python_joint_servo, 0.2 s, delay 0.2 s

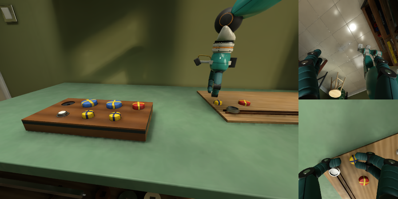R joints 54 119 -62 113 107 -55 74, 347 -519 48, 1 0 -100, 46 -89 1, 30, tips 0 -24 130, 12 23 131, -12 23 131. L joints -42 96 102 119 -60 116 -48, 271 425 312, -1 1 -100, 12 -99 -1, 126, tips 0 75 145, 12 -74 147, -12 -74 147. Torso joints 408. Base. Head -40 21. Camera 170 -60 195, 72 -60 -36, -64 -77 0
right.servo_j([0.951, 2.083, -1.077, 1.966, 1.860, -0.954, 1.286])
right.gripper.move(0.030)
right.move_thumb(0.000, -0.024, 0.130)
right.move_index(0.012, 0.023, 0.131)
right.move_middle(-0.012, 0.023, 0.131)
left.servo_j([-0.741, 1.673, 1.772, 2.070, -1.051, 2.022, -0.832])
left.gripper.move(0.126)
left.move_thumb(0.000, 0.075, 0.145)
left.move_index(0.012, -0.074, 0.147)
left.move_middle(-0.012, -0.074, 0.147)
torso.move(0.408)
base.move(0.000, 0.000, 0.000)
head.move(-0.698, 0.368)

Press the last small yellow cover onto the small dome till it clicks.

right.servo_j([0.927, 2.110, -1.134, 1.919, 1.912, -0.900, 1.174])
